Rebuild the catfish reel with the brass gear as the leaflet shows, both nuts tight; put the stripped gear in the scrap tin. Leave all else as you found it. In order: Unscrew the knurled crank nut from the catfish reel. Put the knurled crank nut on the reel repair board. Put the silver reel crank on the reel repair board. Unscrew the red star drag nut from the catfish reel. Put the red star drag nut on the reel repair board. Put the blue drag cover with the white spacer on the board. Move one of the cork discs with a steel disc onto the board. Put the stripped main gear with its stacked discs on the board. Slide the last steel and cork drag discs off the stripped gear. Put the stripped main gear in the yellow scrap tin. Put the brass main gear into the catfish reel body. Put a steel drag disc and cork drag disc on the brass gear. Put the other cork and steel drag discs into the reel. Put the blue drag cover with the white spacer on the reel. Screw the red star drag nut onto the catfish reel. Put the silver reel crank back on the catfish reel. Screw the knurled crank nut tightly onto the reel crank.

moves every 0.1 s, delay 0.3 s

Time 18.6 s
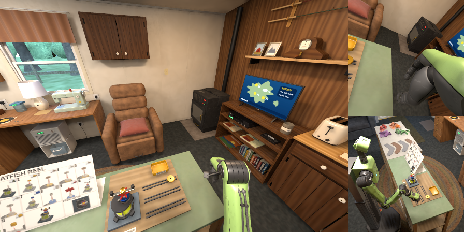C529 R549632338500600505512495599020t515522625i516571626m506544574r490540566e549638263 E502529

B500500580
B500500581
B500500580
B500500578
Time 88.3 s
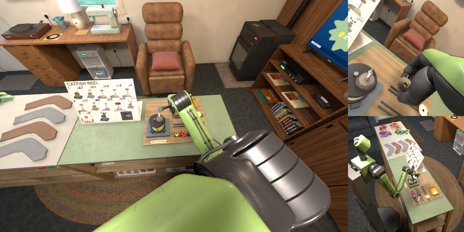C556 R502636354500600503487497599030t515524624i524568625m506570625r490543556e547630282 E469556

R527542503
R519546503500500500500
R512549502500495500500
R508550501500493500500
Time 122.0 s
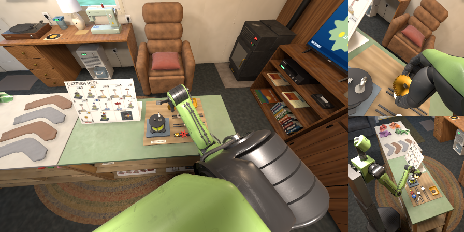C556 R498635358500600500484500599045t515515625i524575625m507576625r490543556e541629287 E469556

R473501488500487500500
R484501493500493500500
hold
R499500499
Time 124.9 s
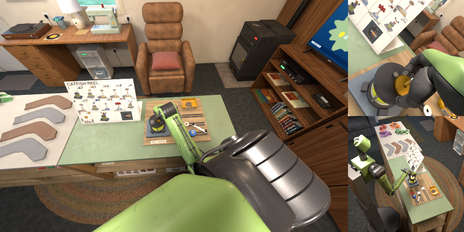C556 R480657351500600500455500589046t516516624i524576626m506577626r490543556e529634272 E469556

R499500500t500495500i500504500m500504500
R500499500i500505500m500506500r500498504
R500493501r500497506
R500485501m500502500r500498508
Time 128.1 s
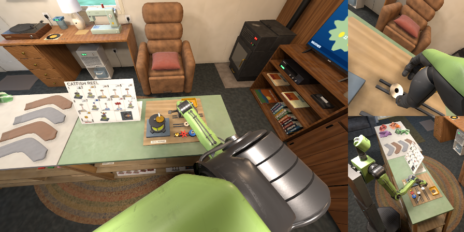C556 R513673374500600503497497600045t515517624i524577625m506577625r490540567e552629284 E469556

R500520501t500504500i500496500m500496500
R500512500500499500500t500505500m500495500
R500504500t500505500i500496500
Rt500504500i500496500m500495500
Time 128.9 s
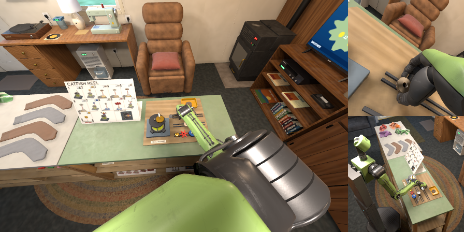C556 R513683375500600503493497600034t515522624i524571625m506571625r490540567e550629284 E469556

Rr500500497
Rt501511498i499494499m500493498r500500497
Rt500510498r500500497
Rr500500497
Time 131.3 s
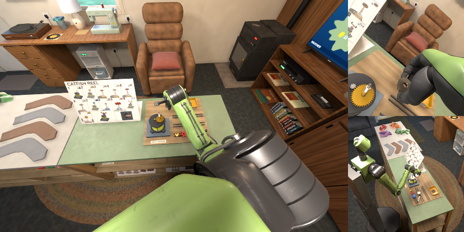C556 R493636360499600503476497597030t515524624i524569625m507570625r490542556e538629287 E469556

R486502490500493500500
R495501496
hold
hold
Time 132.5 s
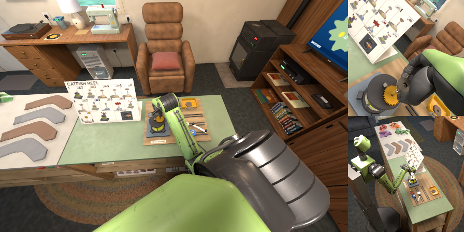C556 R480641351498600503455497589030t515524624i524569625m507570625r490542556e527632277 E469556

R500514500
R500518500
R500519499
R500517499
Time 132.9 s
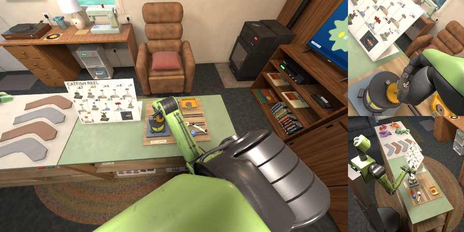C556 R481646351498600503455497589030t515524624i524569625m507570625r490542556e528633275 E469556

R500509500
R500503500
hold
hold
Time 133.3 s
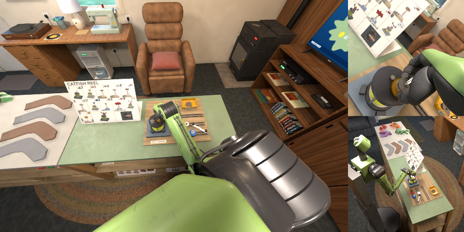C556 R481653351498600503455497589030t515524624i524569625m507570625r490542556e530634272 E469556

R500500500t501508498i499497499m499495499r500501500
R500501500t500503500i500499500m500498500
Rt500499500i500501500m500501500r500499500
Rt500498500i500502500m501502500r500499500
Rt500497500i500503500m500503500
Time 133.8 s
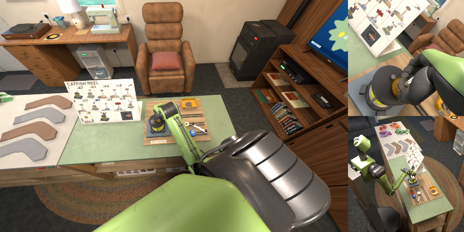C556 R481654351498600503455497589030t515524624i524569625m506570625r490542556e530634271 E469556

R499498500t500496500i500504500m500504500
R499489500t500495500i500505500m500504500r500499504
R500478500m500503500r500499505
R500468500r500498506
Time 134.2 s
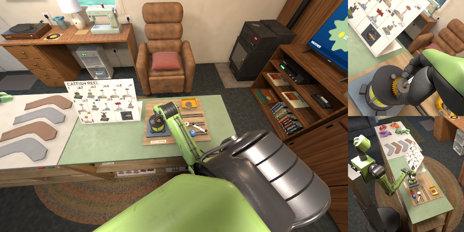C556 R481654351498600503455497589035t515522624i524571625m507572625r490542556e530634271 E469556

R500462500i500501500r500499506
R504469500500502500500
R511481502500505500500
R524490504499510500500
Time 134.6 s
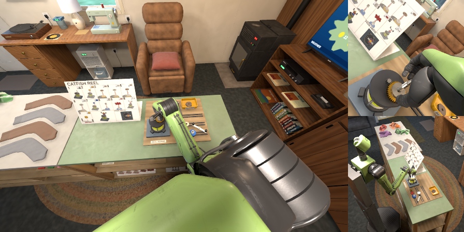C556 R481645351498600503455496589044t515517624i524576625m507576626r490540561e528633275 E469556

R536495505499515500500r500500501
R541499505500518500500
R541501506500518500500
R541504506500518499500
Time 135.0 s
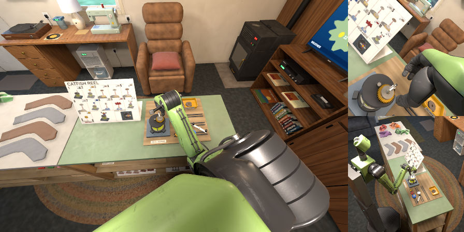C556 R486635352498600503463497593044t515517624i524576625m507576626r490540565e531632280 E469556

R541509506500519499500
R540518506500518500500
R539528506500516500500
R533538505500510499500
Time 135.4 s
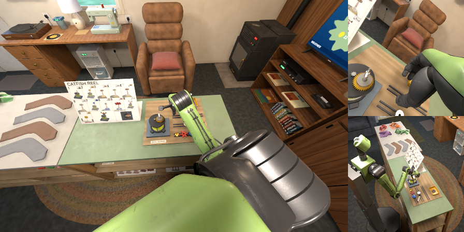C556 R504636354499600503490497599044t515517624i524576625m507576626r490540566e548630283 E469556

R525546503
R516550502500497500500
R509548501501494500500
R504541500500493500500
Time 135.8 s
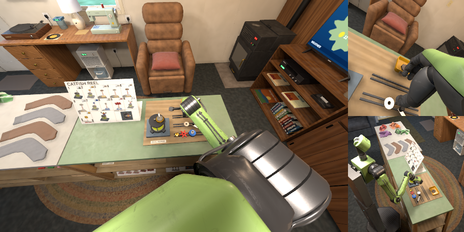C556 R520648356500600503512497599044t515517624i524576625m507576626r490540566e564626279 E469556

R502531499500494500500
R500517500
R500505500
hold
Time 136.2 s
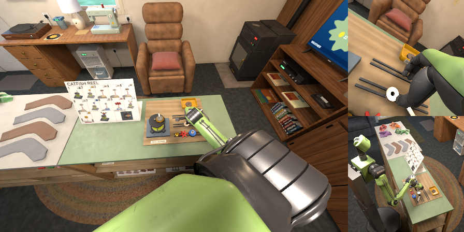C556 R525668356500600503505497600044t515517624i524576625m507576626r490540566e569626271 E469556

hold
R500510501500498500500
R500520501500496500500
R499523500500496500500
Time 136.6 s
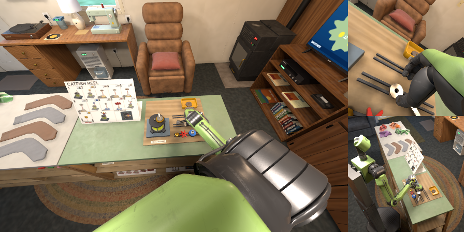C556 R525673356500600503503497600044t515517624i524576625m507576626r490540566e569627270 E469556

R500520500500496500500t500505500i500496500m500495500
R500512500
R500504500t500505500i500496500m500494500
Rt500504500i500496500m500496500
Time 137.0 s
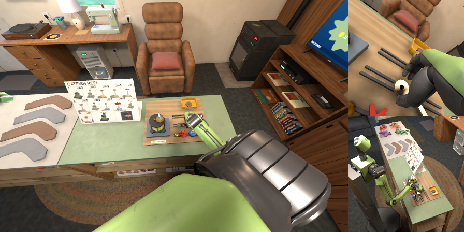C556 R525681356500600503498497600044t515517624i524576625m507576626r490540566e567628269 E469556

R500500500t500501499i499500500m500499499
Rt500505499i500499500m500497499r500500499
Rt501509498i500497499m499495498r500500497
Rt501511498i500496499
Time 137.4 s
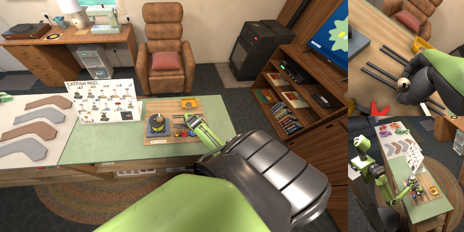C556 R525683357500600503497497600033t515522625i524571625m507570626r490540566e566628268 E469556

Ri499496499m500494498r500500497
Rm500493498r500500497
Rt500509498
Rr500500497
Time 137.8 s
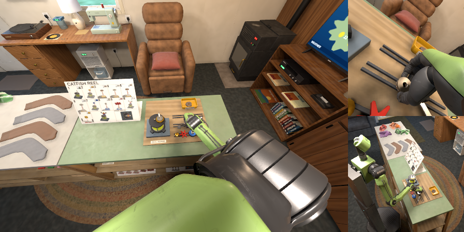C556 R525683357500600503497497600031t516525624i524570625m506570625r490540563e566628268 E469556

Rr500501497
hold
R500498500
R500495500t499509498r500501498
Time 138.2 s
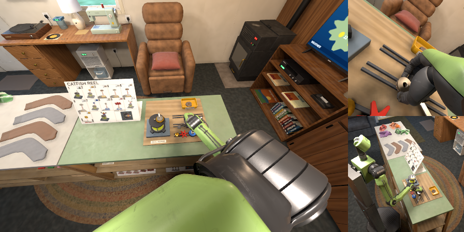C556 R525683356500600503497497600030t516524624i523570625m506570625r490540560e566628268 E469556

R500489500500502500500
R500481500500503500500
R499470500500505500500r500501499
R498462500500506500500
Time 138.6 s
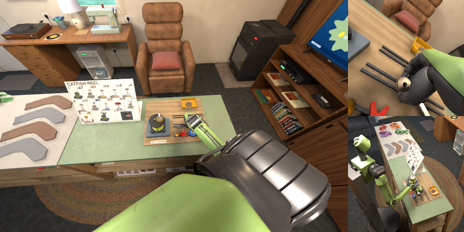C556 R525681356500600503497497600030t515525624i523570625m506570625r490541557e567628268 E469556

R495456500500506500500
R493453499500506500500
R489451499500505500500
R483453498
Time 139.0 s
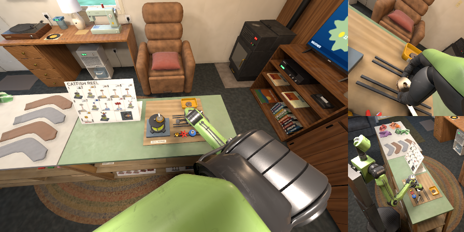C556 R524667356500600503505497600030t515525624i523570625m506570625r490543556e569627271 E469556

R474458496499495500500
R468465495499490499500
R464475495500486500500
R462484495500484500500
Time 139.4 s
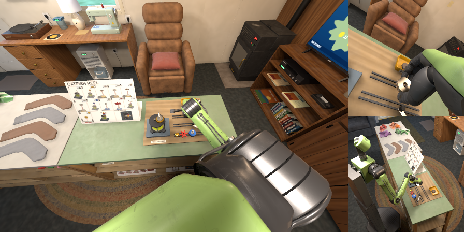C556 R518647356500600504509496599030t515525624i523570625m506570625r490543556e565626278 E469556

R462491495500483500500
R461495495500483500500
R461499494500483500500
R462502494500483500500
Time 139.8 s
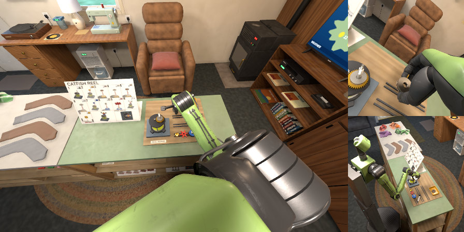C556 R503637354500600503488497599030t515525624i523570625m506570625r490543556e549630282 E469556

R466502495500486500500
R472502495500489501500
R484501497500494501500
R495501499
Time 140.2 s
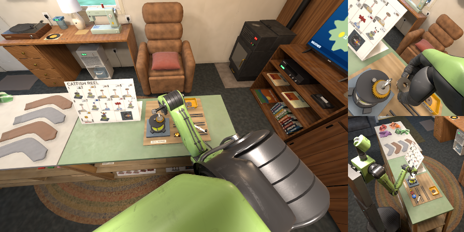C556 R487637352499600503463497593030t515525624i523570625m506570625r490543556e533632280 E469556

hold
R500500499
hold
hold
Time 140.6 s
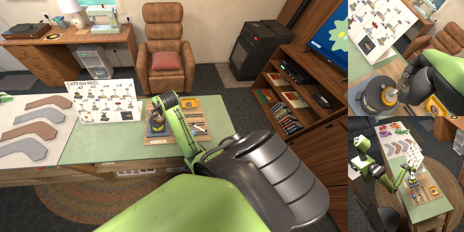C556 R481637351499600503456497590030t515525624i523570625m506570625r490543556e526632279 E469556

R499502499
R499505499500499500500
R500508499
R500509500
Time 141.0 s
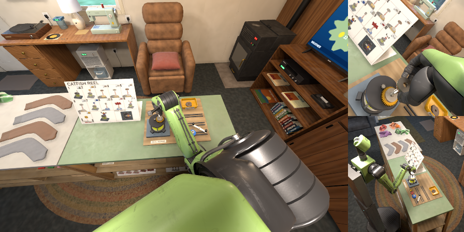C556 R481637351498600503456497590030t514525624i523570625m506570625r490543556e526632279 E469556

R500509500
R500510500
R500510500
R500511500
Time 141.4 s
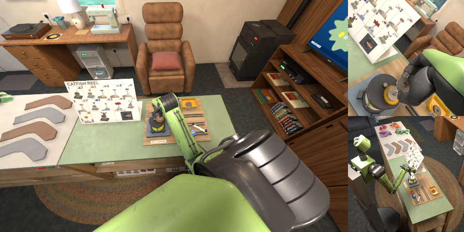C556 R480641351498600503455497589030t514525624i523570625m506570625r490543556e527632277 E469556

R500514500
R500517500
R500517500
R500516499
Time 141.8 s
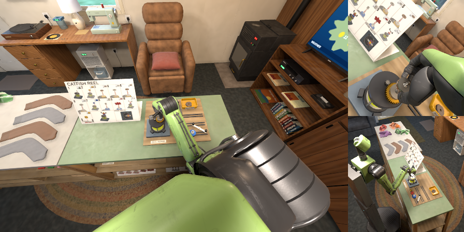C556 R481646351498600503455497589030t514525624i523570625m506570625r490543556e528633275 E469556

R500509499
R500503500
hold
hold
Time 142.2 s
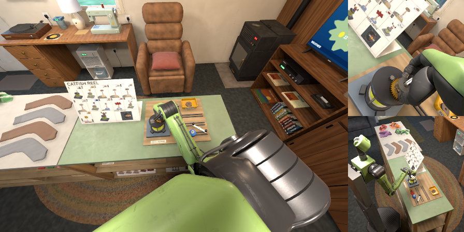C556 R481653351498600503455497589030t514525624i523570625m506570625r490543556e529634272 E469556

R500500500t501507499m500496499
R500501500t500502500i500499500m500498500
Rt500499500i500501500m500501500
Rt500498500i500502500m500502500
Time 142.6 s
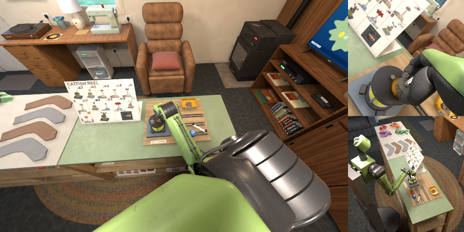C556 R481653351498600503455497589030t514525624i523570625m506570625r490543556e530634272 E469556

Rt500497500i500504500m500503500
R500499500t500496500i500505500m500504500
R500490500t500495500m500505500r500499504
R499478500t501496500r500499505
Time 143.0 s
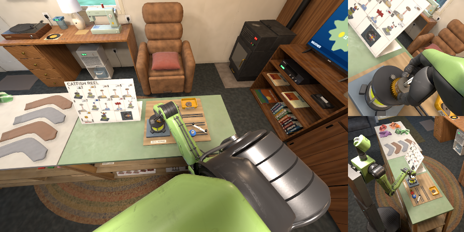C556 R481653351498600503455497589034t514522624i523571625m506572625r490543556e530634272 E469556

R499468500i500501501r500499506
R500463500t501496500i500504501m500503500r500499505
R504471499500502500500t500494500i500506500m500506500r500499505
R510482498500504500500m500505500
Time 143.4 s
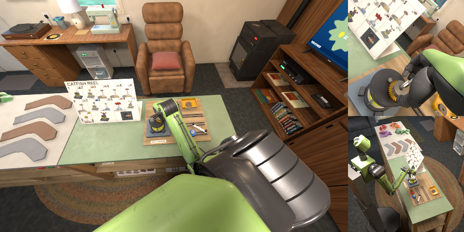C556 R481647351498600503455497589044t514518624i523576625m506577625r490542560e529633273 E469556

R523490495499508500500
R535495492499513500500
R542498491499516500500
R544499491499517499500
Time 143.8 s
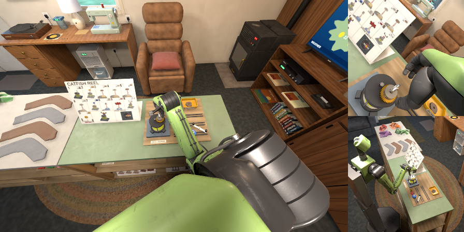C556 R484636350498600503459496591055t515512624i523582625m506582625r490540566e528632278 E469556

R543501491499517499500
R541504491499517499500
R540508491499518500500
R540512492500518500500
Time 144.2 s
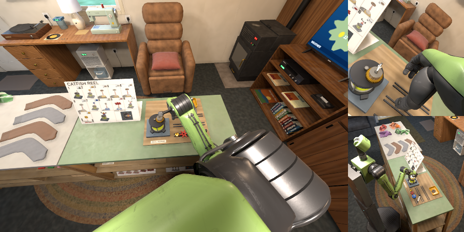C556 R502635346499600502483498598056t515512624i523582625m506582625r490540566e544632278 E469556

R539520492500516500500
R538529492499513499500
R531538493
R523544495499500500500
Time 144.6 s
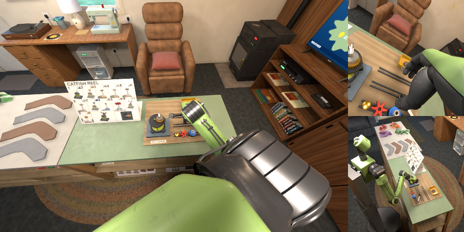C556 R519639341500600502509498600056t515512624i523582625m506582625r490540566e565628274 E469556

R515547497499494500500
R508545499500490500500
R504539499500491500500
R501530499500493500500
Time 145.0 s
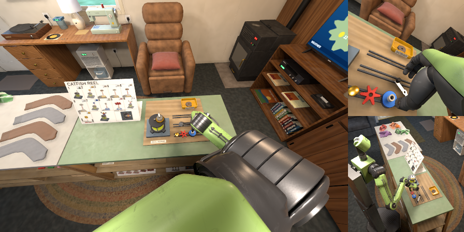C556 R532657338500600500516500599056t515512624i523582625m506582625r490540566e582620266 E469556

R500516500500496500500
hold
hold
hold
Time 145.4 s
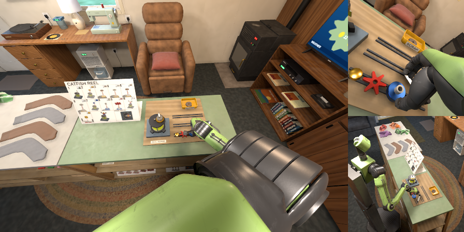C556 R533672338500600499503501600056t515512624i523582625m506582625r490540566e583620259 E469556

R500509500500497500500
R500518500500495500500
R500520499500496501500
R500517500500497501500t500506500i500496500m500496500
R500511500500498500500t500507500i500495500m500495500
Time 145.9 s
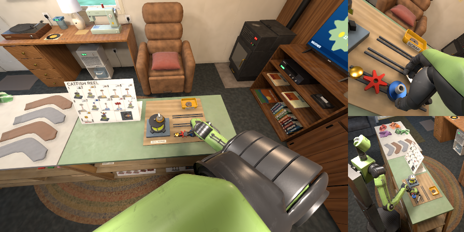C556 R533674338500600500501500600056t515512624i523582625m506582625r490540566e583620258 E469556

R499504500i500495500m500495500
Rt500504500i500496500m500495500
R500500500t500503500i500496500m500495500
Rt500499500i500496500m501500500
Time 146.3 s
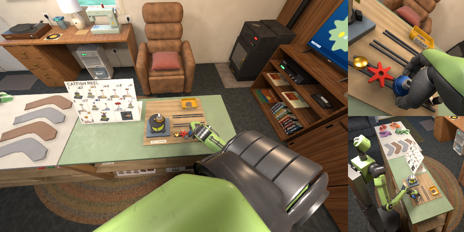C556 R533681338500600500496500600049t515516624i523579625m506579625r490540566e581622256 E469556

Ri500501500m500499499
Rt501505499i500499500m500498499
Rt501511499i500498500m500495499r500500497
Rt501513499i500495500m500494499
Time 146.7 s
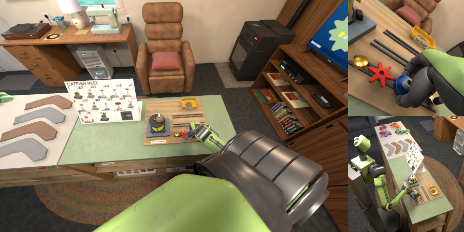C556 R533682338500600500496500600043t515517624i523575625m506576626r490540566e581622256 E469556

Rt501511499r500500497
Rt500511498i499494499m500492498r500500497
hold
Rr500500497
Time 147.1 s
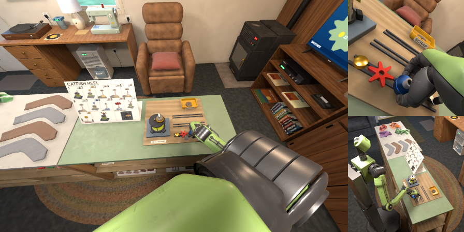C556 R533682338500600500496500600041t515519624i524575625m506576625r490540563e581622256 E469556

R500498500m500493499r500500497
R500495500
R500487500500502500500r500501498
R499478500500505500500
R498467501500508500500
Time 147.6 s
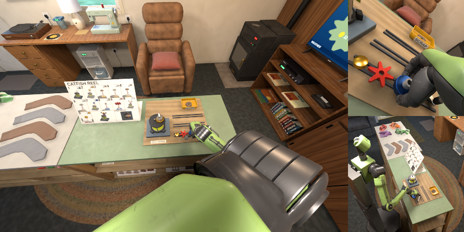C556 R533681338500600500496500600041t515519624i523574625m506575625r490541559e581622256 E469556

R497458501500510500500r500501499
R493451501500511500500
R489448502500511500500
R481449504500507500500r500501499
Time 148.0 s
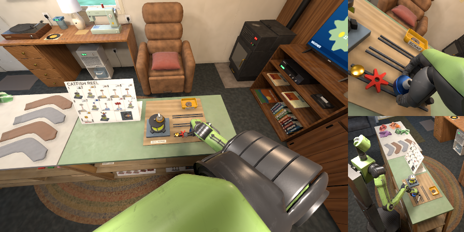C556 R533672338500600500503500600041t515519624i523574625m507575626r490541557e583620259 E469556

R474453506499501499500
R466461508499492499500
R460470509500486500500
R459480509500483500500
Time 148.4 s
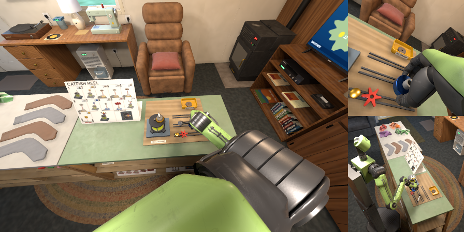C556 R528650339499600501518499598041t515519624i523574625m507575626r490543556e578622268 E469556

R459488509500481500500
R458493509500481500500
R457496509500481500500
R456499509500482500500
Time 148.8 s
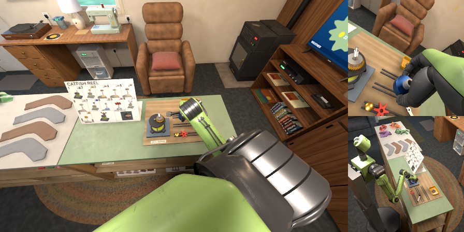C556 R512636343500600500500500600041t515519624i523574625m507575626r490543556e557629277 E469556

R456501509500483501500
R461502508501485501500
R469502506500488500500
R483501503500494500500
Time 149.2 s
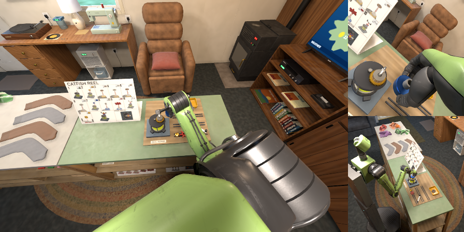C556 R494634348501600499472501596041t515519624i523574625m507575626r490543556e537632280 E469556

R494500500
hold
R500500499
hold
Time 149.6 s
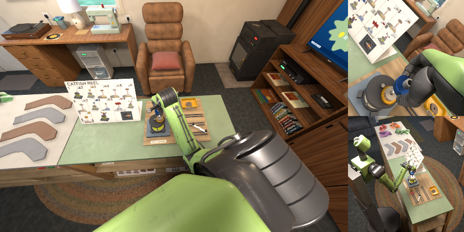C556 R481635351501600500456501590041t515519624i523574625m507575626r490543556e525631282 E469556

R499504500500500500500
R499508500
R500510500
R500510500
